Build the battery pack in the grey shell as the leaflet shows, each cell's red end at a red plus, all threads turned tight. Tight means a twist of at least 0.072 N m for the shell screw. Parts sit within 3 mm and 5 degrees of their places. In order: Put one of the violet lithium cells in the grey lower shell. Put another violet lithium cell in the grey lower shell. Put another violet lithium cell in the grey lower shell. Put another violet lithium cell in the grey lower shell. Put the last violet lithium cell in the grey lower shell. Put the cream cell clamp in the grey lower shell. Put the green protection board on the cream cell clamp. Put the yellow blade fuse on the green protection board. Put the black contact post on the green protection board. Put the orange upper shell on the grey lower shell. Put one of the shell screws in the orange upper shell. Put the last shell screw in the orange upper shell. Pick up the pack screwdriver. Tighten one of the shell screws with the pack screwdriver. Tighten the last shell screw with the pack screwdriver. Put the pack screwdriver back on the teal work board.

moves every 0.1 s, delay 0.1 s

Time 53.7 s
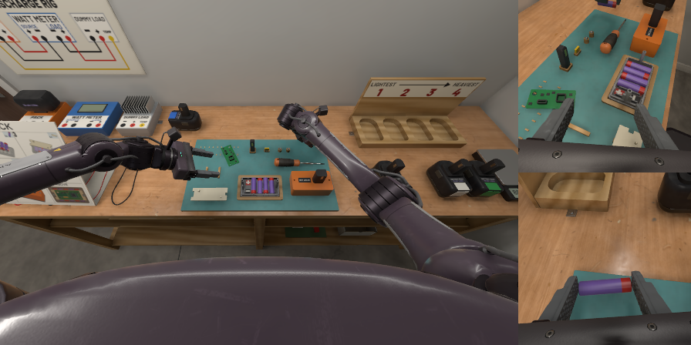C559 R561642371568571519527499404064e574599284 L464627333574561527534500406073e373555255 E500558

R484498492499481501500
R484498492499481501500
R484499492499481501500
R484500492499481502500
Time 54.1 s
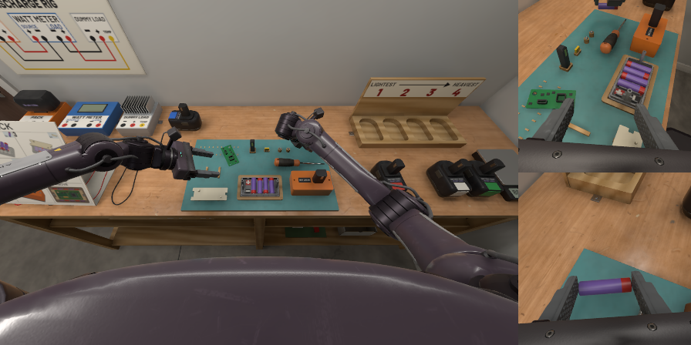C559 R554641368559572537554499416064e580602278 L464627333574561527534500406073e373555255 E500558

R484500491499481502500
R484499491499481501500
R483500491499481501500
R483500492499481501500
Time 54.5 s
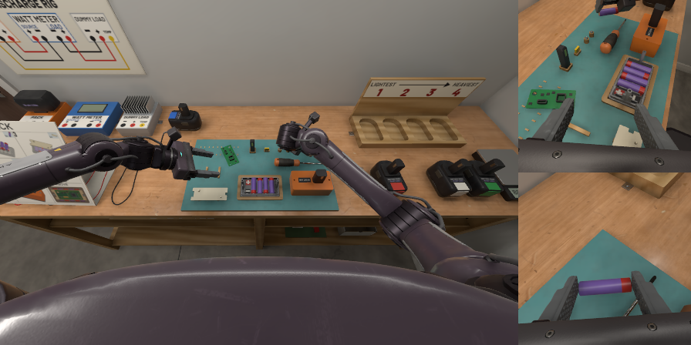C559 R546641364545574551576499435064e585603273 L464627333574561527534500406073e373555255 E500558

R483499491499481501500
R483499491499480501500
R483500490499480501500
R483499490499481501500e510500492
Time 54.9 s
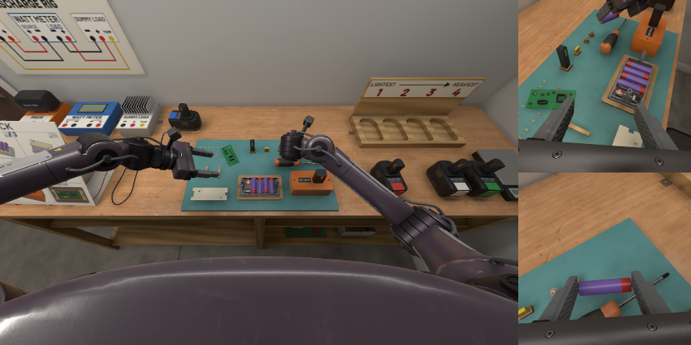C559 R538642361527575560592499461064e591602270 L464627333574561527534500406073e373555255 E500558

R483499490499481501500e508500492
R483499490499481501500e508498495
R483499490499481501500e508496498
R483500489498481500500e506496499
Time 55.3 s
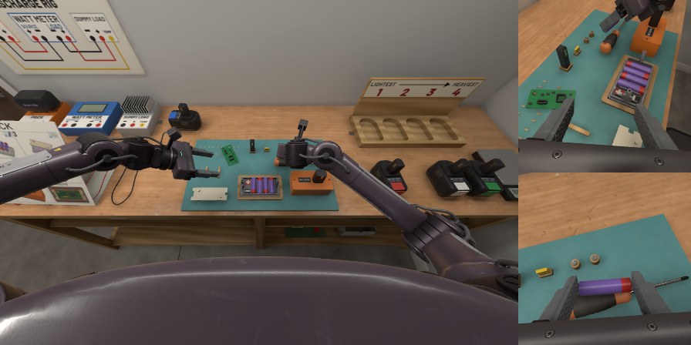C559 R530641357508576564599499489064e595601267 L464627333574561527534500406073e373555255 E500558

R483499489498481500500e505496499
R483499489499481500500e505496500
R483500489499481500500e505496501
R482499488499481500500
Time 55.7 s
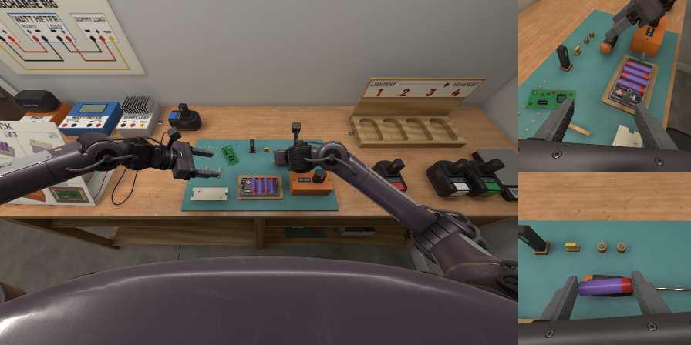C559 R522641352489578562598499518064e598600267 L464627333574561527534500406073e373555255 E500558

R483499488498481500500
R483500488498480500500
R483499488499481500500
R483499487499481499500
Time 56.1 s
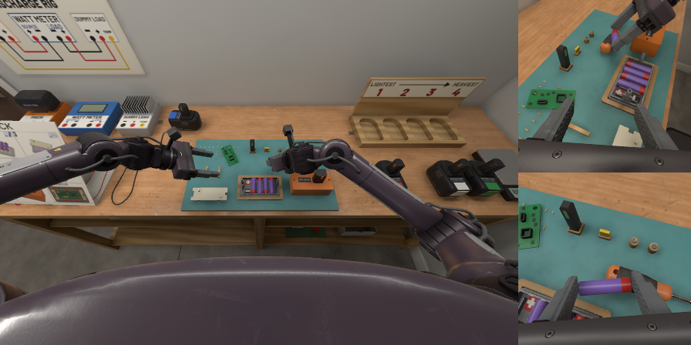C559 R514642348472579554589499546064e599598268 L464627333574561527534500406073e373555255 E500558

R484499487499480499500
R484499487499481499500
R484499487499481499500
R483499487499481499500
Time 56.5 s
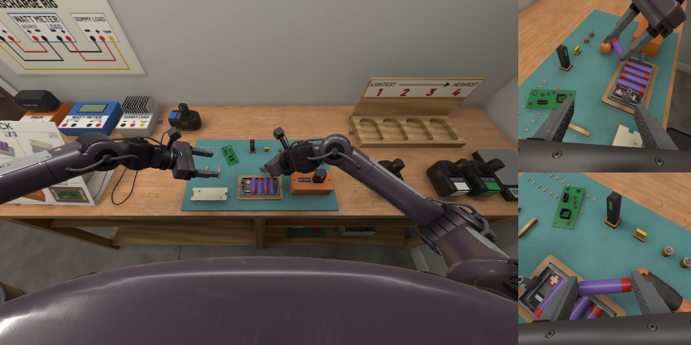C559 R507641342459580543572499570064e598596271 L464627333574561527534500406073e373555255 E500558

R484499487499481499500
R485499486499481499500
R485499486499481499500
R485500486499480499500
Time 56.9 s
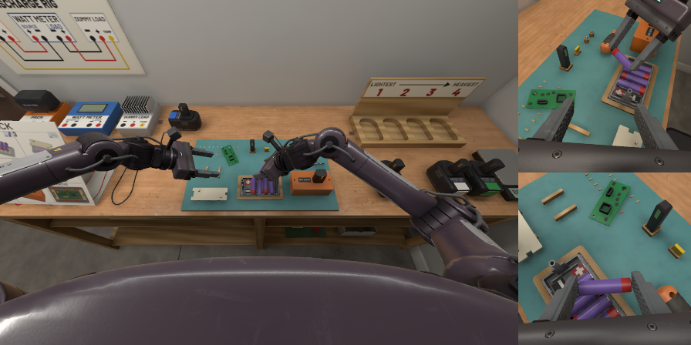C559 R499641337450582528548499588064e595595276 L464627333574561527534500406073e373555255 E500558

R485500487499481499500
R485500487499481499500
R486501486499481499500
R487502487500482499500
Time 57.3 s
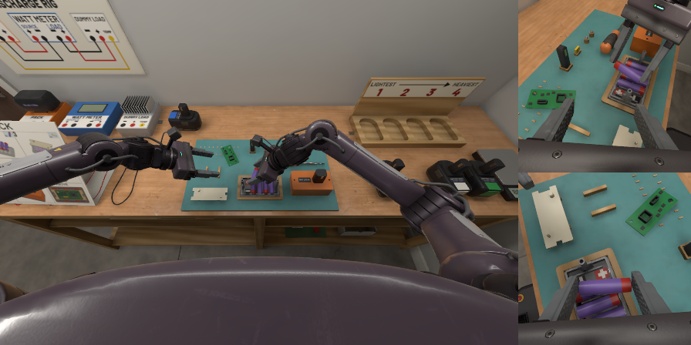C559 R492642331445583512520500598064e590593281 L464627333574561527534500406073e373555255 E500558

R488503488500484499500
R493508492499490499500
R498512496500495500500
R500509498
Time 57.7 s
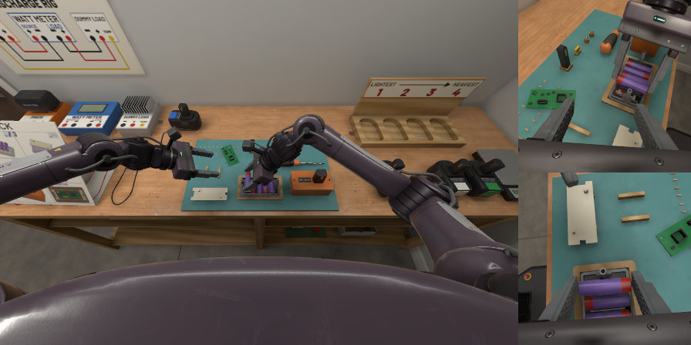C559 R488645327446584500500500600064e586593284 L464627333574561527534500406073e373555255 E500558

hold
hold
hold
R501504499
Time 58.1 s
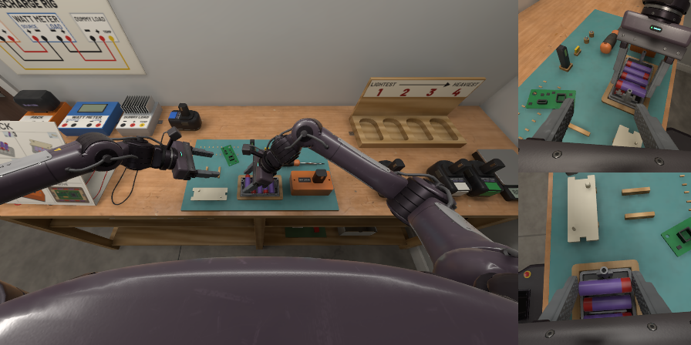C559 R488647327445584500500500600064e586593284 L464627333574561527534500406073e373555255 E500558

R501508499e496505498
R501508499
R502506499500501500500
R502506499
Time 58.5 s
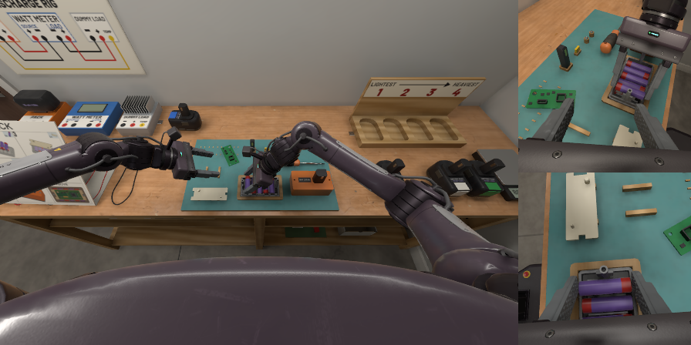C559 R488650327445584500500500600064e585595283 L464627333574561527534500406073e373555255 E500558

R501505499500500500510
R501503499500500500509
hold
R501499499
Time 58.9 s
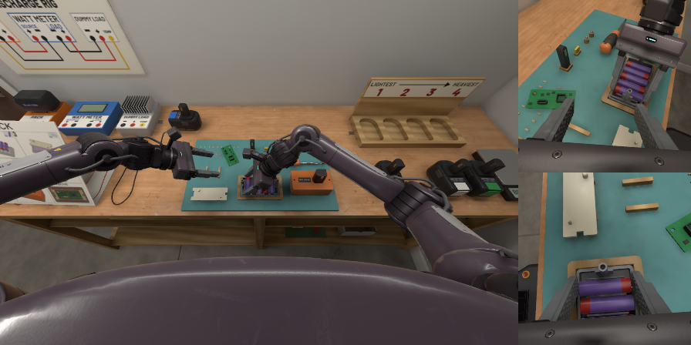C559 R488652327445584500500500600064e585595282 L464627333574561527534500406073e373555255 E500558

hold
hold
hold
hold
R501492499 L491497499
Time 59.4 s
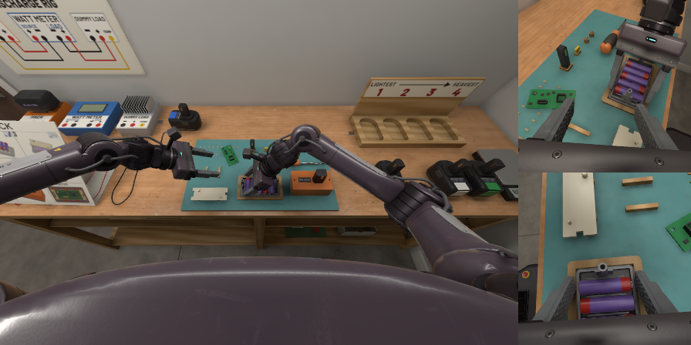C559 R488652327445584500500500600073e585595282 L464627333574561527534500406073e373555255 E500558

R498484498500500501489 L479494499
R486483495500500506500 L467490499
R472487491500500510500 L460489498
R460493488500500512500 L465490498
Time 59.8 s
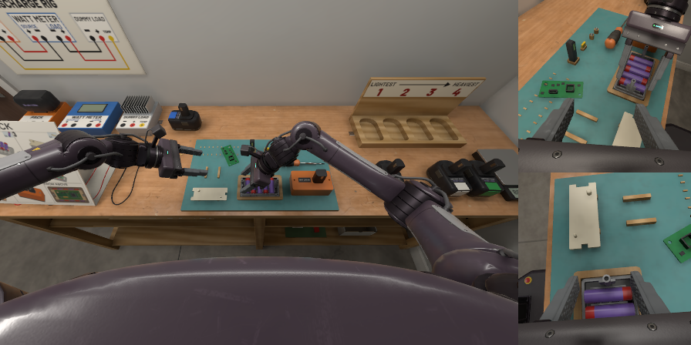C559 R481646325439579500500500600062e584596282 L450624333574561527535500406073e370552247 E500558

R453498487500500514500 L477493499
R454503487500500513500 L489497500
R461504489501500512500
R475507492501500510500e487514489
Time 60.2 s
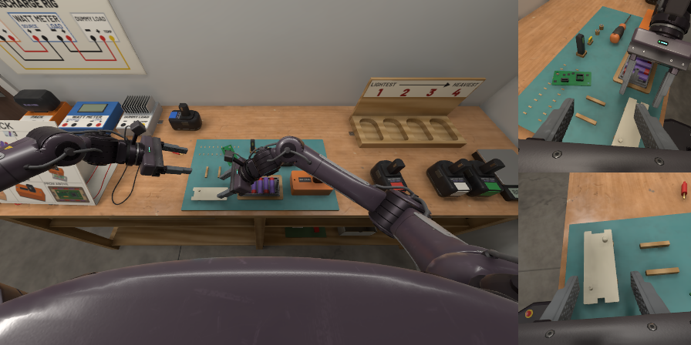C559 R462646321425566500500500600062e577602279 L444622333574561527534500406073e370551245 E500558

R489509496500501507500
R497506498
hold
L501499499
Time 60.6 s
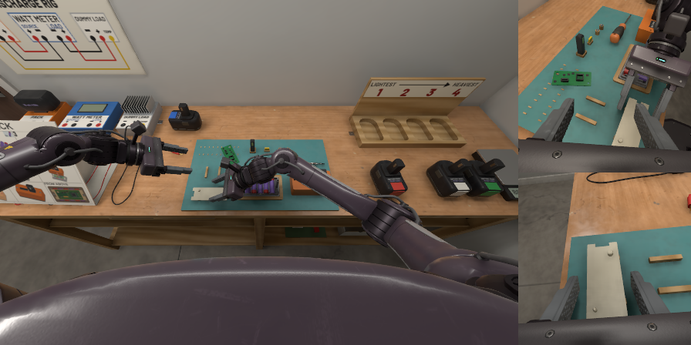C559 R458649320421562500501500600062e575605277 L444622333574561527534500406073e370551245 E500558

hold
R500500499
R497503498501499500500
R494507498
R495509499
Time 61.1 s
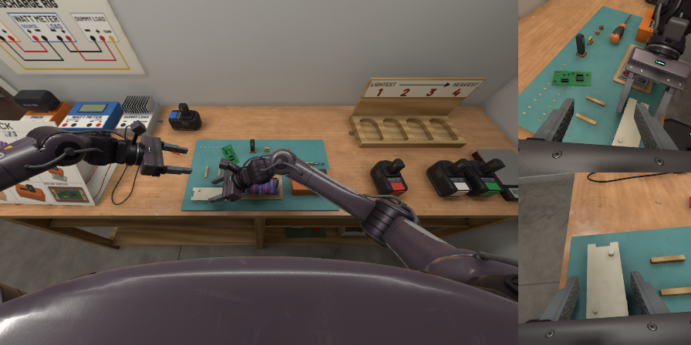C558 R457651320421562500500500600062e573605277 L444622333574561527534500406073e370551245 E500558

R498509499
R500505498
hold
hold
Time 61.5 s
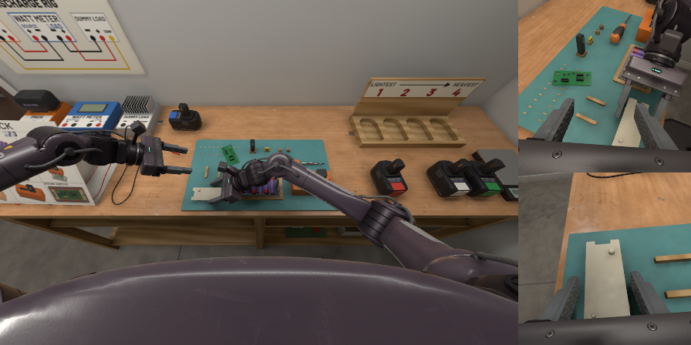C559 R456654319421562500500500600062e572606277 L444622333574561527534500406073e370551245 E500558

R501499499500500500484
hold
hold
hold
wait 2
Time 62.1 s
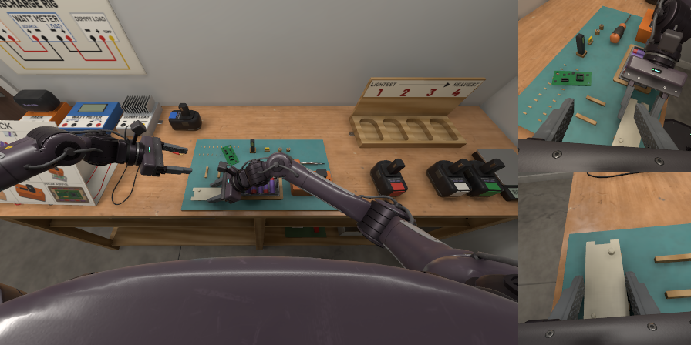C559 R456654319421562500500500600049e572606277 L444622333574561527534500406073e370551245 E500558

hold
R501499499500500500495
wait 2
R501490499
R502480500
R508470500
R516466501
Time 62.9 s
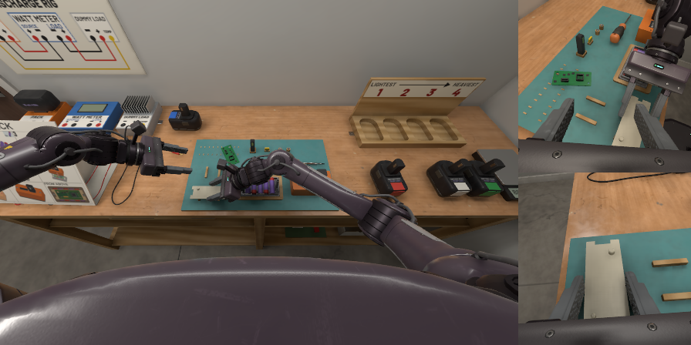C559 R457648320422562500500500600049e574604278 L444622333574561527534500406073e370551245 E500558

R532475504
R547488506e531493493
R554495507e534492488
R555496507e533489488
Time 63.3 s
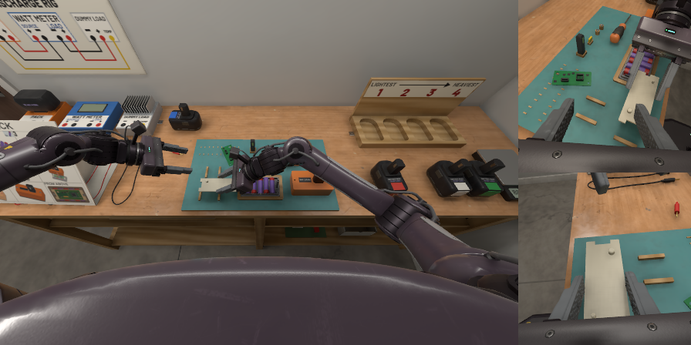C559 R472639322422562500500500600049e588600275 L444622333574561527534500406073e370551245 E500558

R554495508e532487489
R553496507
R551497507
R545499506
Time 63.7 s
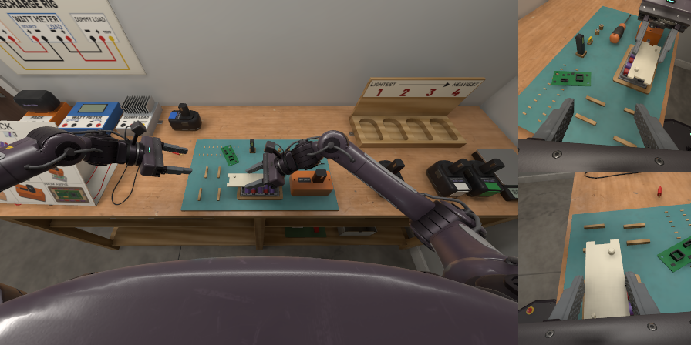C559 R495638326422562500500500600049e601594270 L444622333574561527534500406073e370551245 E500558

R528506504
R511512501
R502510499
R500503499
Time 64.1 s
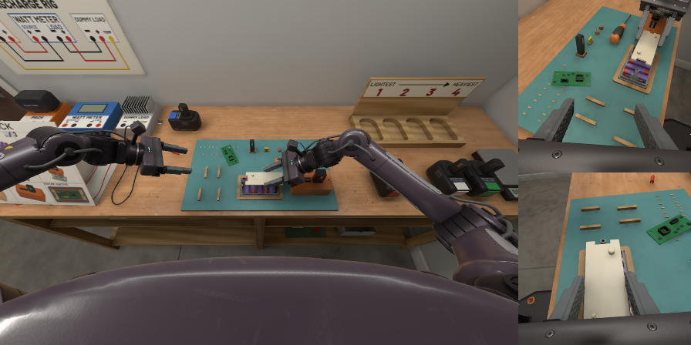C559 R505641327421562500500500600049e604593268 L444622333574561527534500406073e369551245 E500558

hold
hold
R495500499500500501500
R489501499
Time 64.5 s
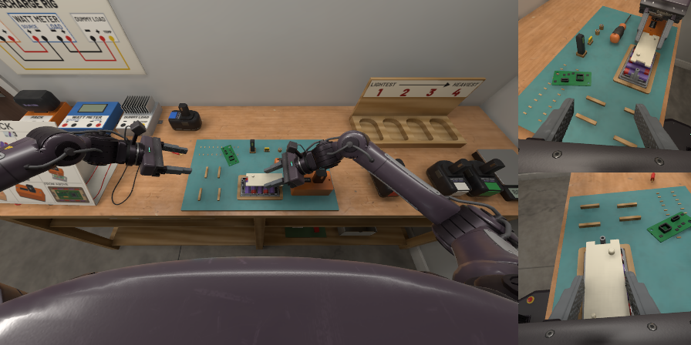C558 R505641327421562500500500600049e604593268 L444622333574561527534500406073e370551245 E500558

R490504499
R495506499
R499510499
R501512499
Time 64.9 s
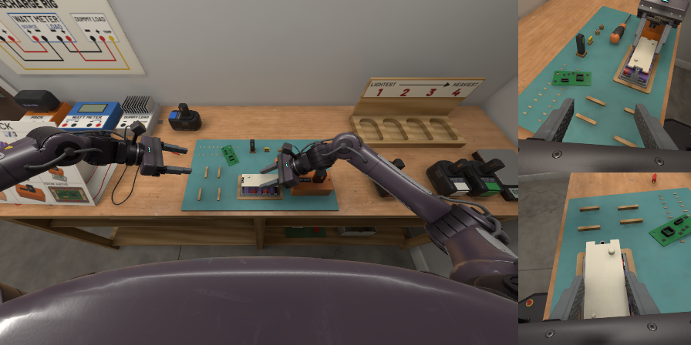C559 R501643327421561500500500600049e602595269 L444622333574561527534500406073e370551245 E500558

R501512499
R501511498
R501509498
R501506499
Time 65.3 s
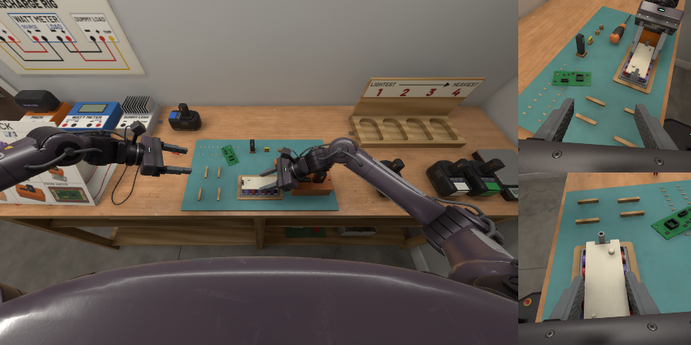C559 R501649327421561500500500600049e601596268 L444622333574561527534500406073e370551245 E500558

hold
hold
hold
R501500499500500500510
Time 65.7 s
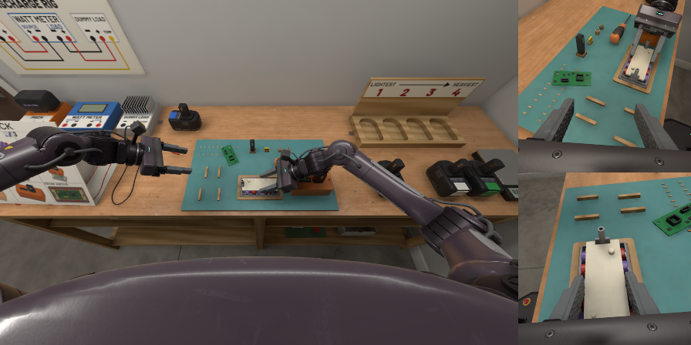C558 R501650327421561500500500600049e600596268 L444622333574561527534500406073e370551245 E500558

hold
hold
hold
hold
hold
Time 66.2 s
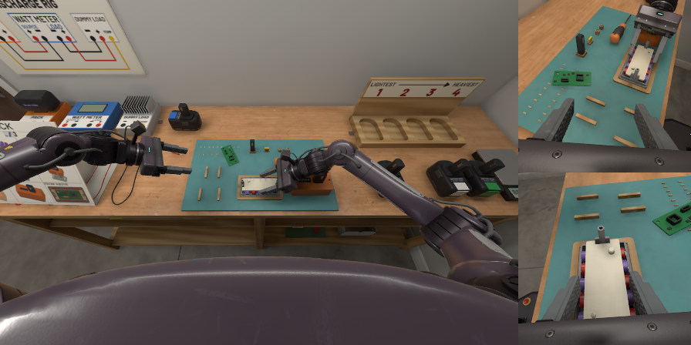C559 R501650327421561500500500600059e600596268 L444622333574561527534500406073e370551245 E500558

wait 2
R501491499
R501482500500502500500
R501475501500507500500
R499474502500512501471
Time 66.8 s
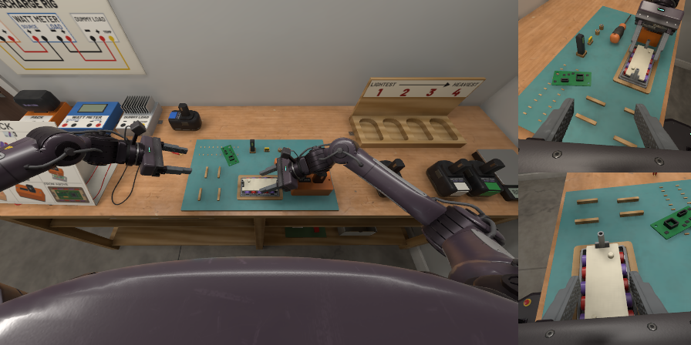C559 R501645328421561502502500600059e603595267 L444622333574561527534500406073e370551245 E500558

R493477509501516501500e501506490
R485484515501518501500
R479492521500518501500
R475497525500518501500
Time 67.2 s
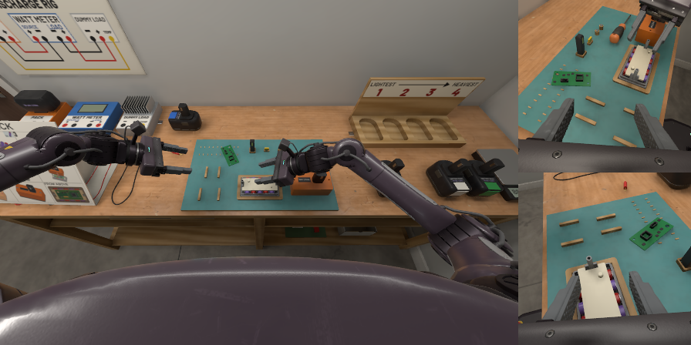C558 R496637333423560521526500596045e600599265 L444622333574561527534500406073e370551245 E500558

R474499527501519500500
R474499526501519500500
R475499525501519501500
R475499525501519500500
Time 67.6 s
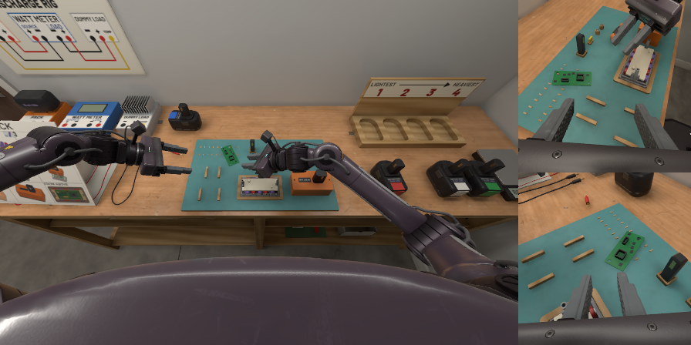C559 R485636345432560542552500585030e589605267 L444622333574561527534500406073e370551245 E500558

R476500525501519500500
R477501525501518500500
R481507521501518500500
R487513516501519500500
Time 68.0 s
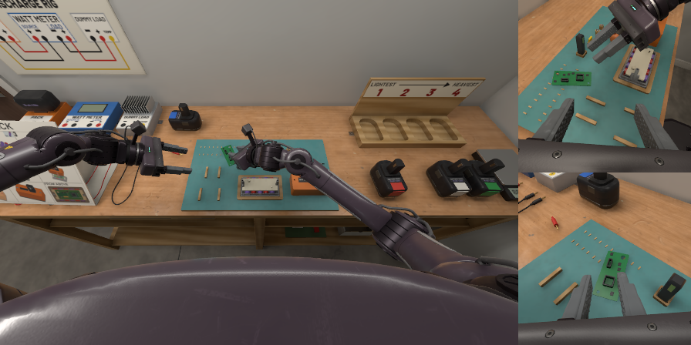C559 R474637357446559560574499567030e575608272 L444622333574561527535500406073e370551245 E500558

R495521508501518500500
R501525503501516500500
R503522501501512500500e487504498
R502515500501508500500
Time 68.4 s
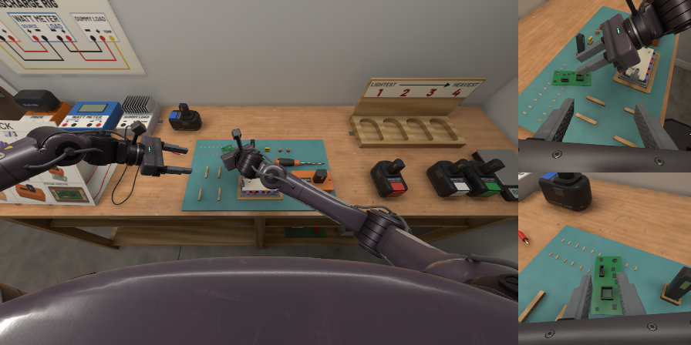C559 R472647360463559571588499547030e569610272 L444622333574561527534500406073e370551245 E500558

R502508499
hold
hold
hold
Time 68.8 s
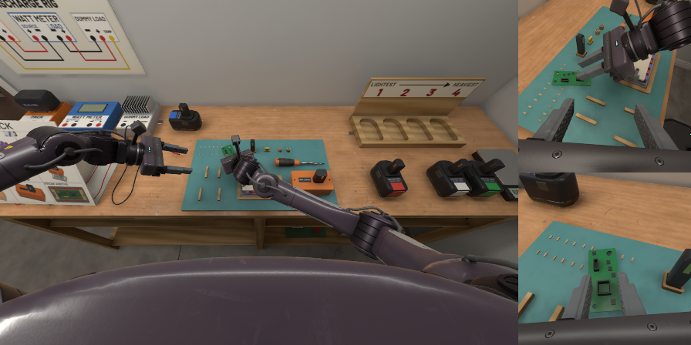C559 R472650361466559574591499542030e568610272 L444622333574561527534500406073e370551245 E500558

R498503501
R496507504
R497509503
R499508501
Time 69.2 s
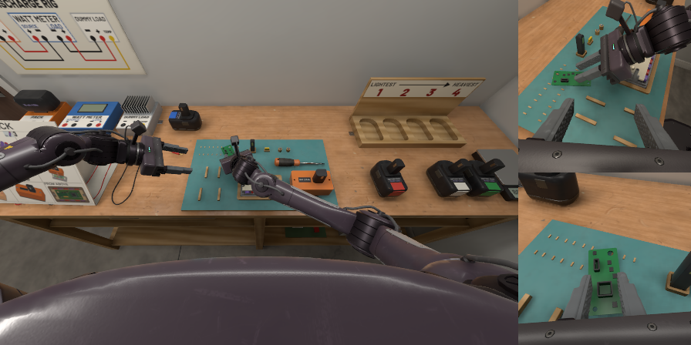C559 R471653362466559574591499542030e565610272 L444622333574561527534500406073e370551245 E500558

R501504499
R502501499
hold
R501499499500500500486
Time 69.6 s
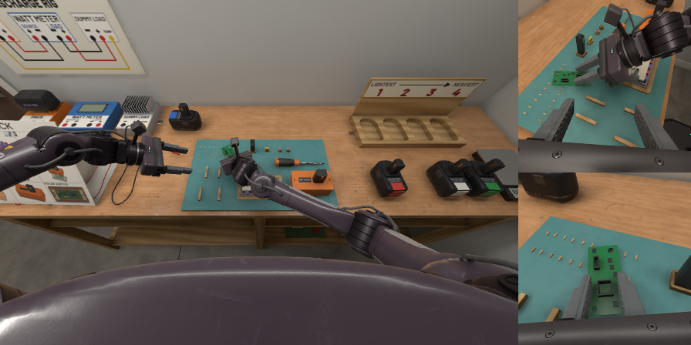C559 R471654362466559574591499542030e565610272 L444622333574561527534500406073e370551245 E500558

hold
hold
hold
hold
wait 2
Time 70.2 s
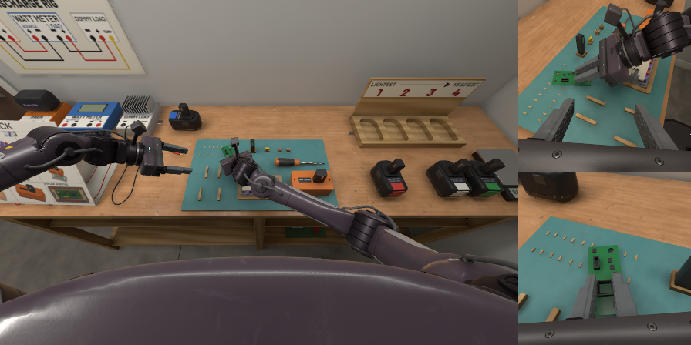C559 R471654362466559573591499542019e565610272 L444622333574561527534500406073e370551245 E500558

hold
R501491499501500500496
R501481499
R501468499
R502459498500499500500
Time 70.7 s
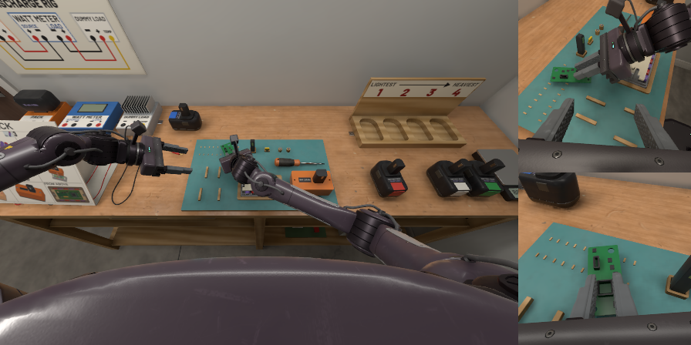C559 R471646362466558574591499542019e567609273 L444622333574561527534500406073e370551245 E500558

R506459493499494500500e510501496
R512465487499488500500e515505488
R517478483500484500500e519505484
R519490482500482500500e520503484
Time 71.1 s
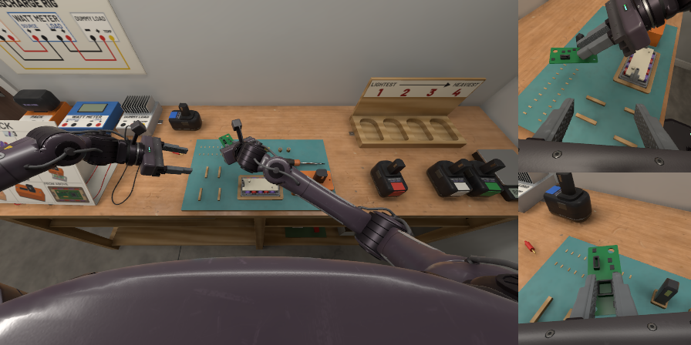C559 R475632358456559567583498556019e574611269 L444622333574561527534500406073e370551245 E500558

R518498481500482500500e520501487
R518500480499482500500e519498492
R518501480499482500500e520495496
R519500480499481500500e520492499
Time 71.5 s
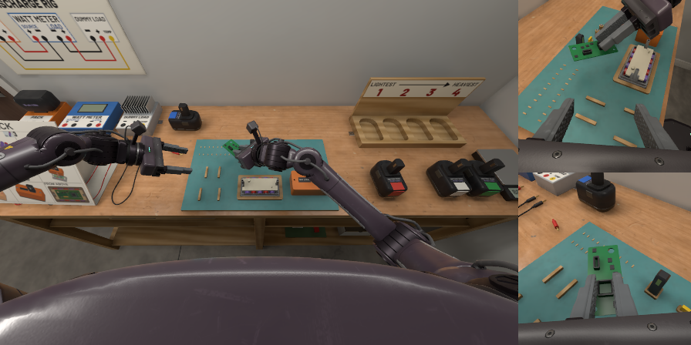C558 R483631349439559553565498576019e583610264 L444622333574561527534500406073e370551245 E500558

R519500480499481500500
R519500480499482500500
R519500480499482500500
R520500479500481500500
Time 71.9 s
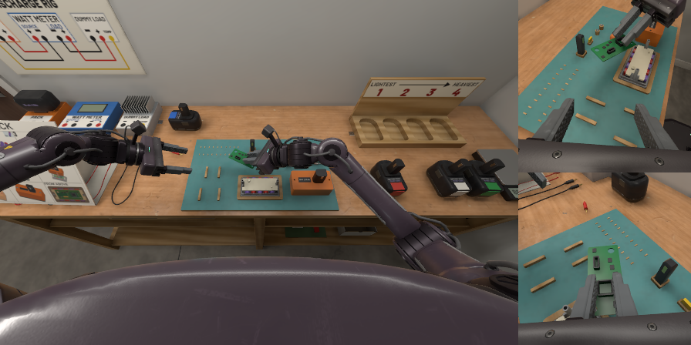C558 R491631341428560534541499591019e592605264 L444622333574561527534500406073e370551245 E500558

R520500479500482499500
R520500480499482499500
R521502480499482500500
R521507480499483500500
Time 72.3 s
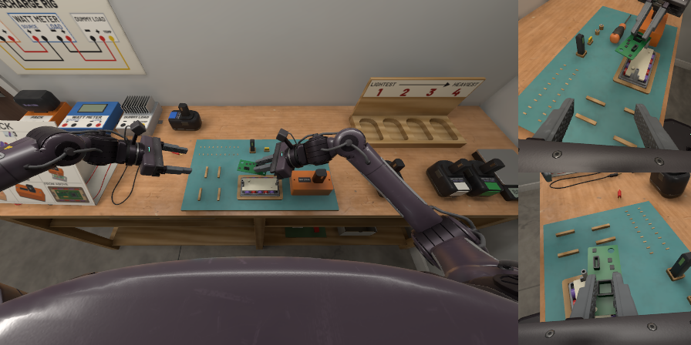C558 R500632332422561512515499599019e599600265 L444622333574561527534500406073e370551245 E500558

R516518484500486500500
R510528489500490500500
R505527494
R502519498
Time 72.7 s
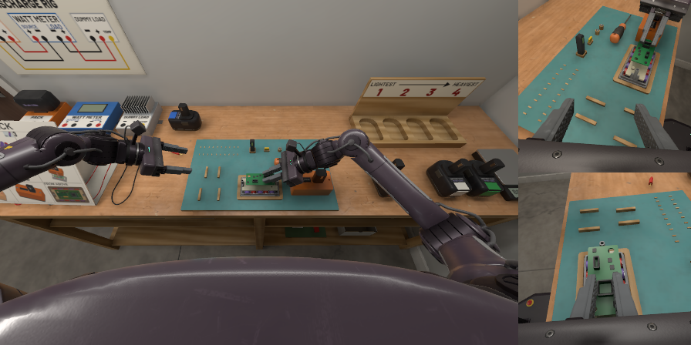C559 R504642327421561500500500600019e600599265 L444622333574561527534500406073e370551245 E500558

R501510499e495504499
hold
hold
hold
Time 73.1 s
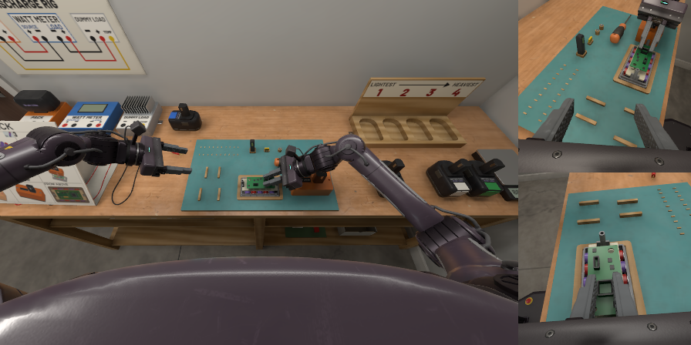C558 R504645327421561500500500600019e599600265 L444622333574561527534500406073e370551245 E500558

R499501499
R498503499
R499504499500500499500
R500504499
R501503499
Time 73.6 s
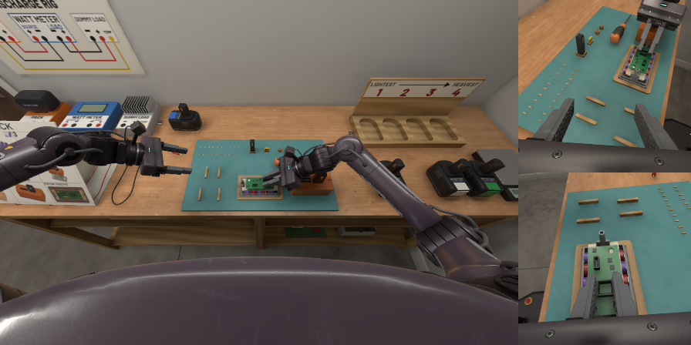C559 R504646327421562500500500600019e598600265 L444622333574561527534500406073e370551245 E500558

R501503499
hold
hold
hold
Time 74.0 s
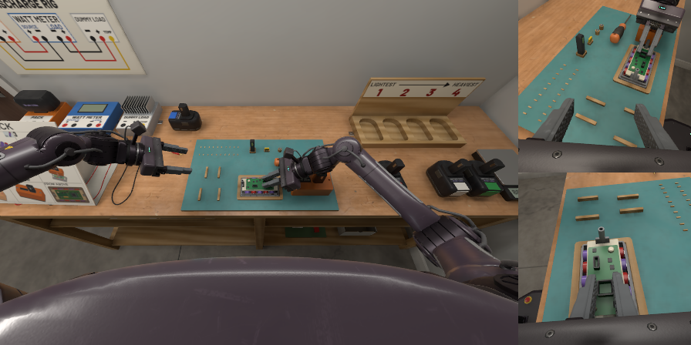C559 R504648327421562500500500600019e598601265 L444622333574561527534500406073e370551245 E500558

R501499499500500501510
hold
R501500499500500500500
hold
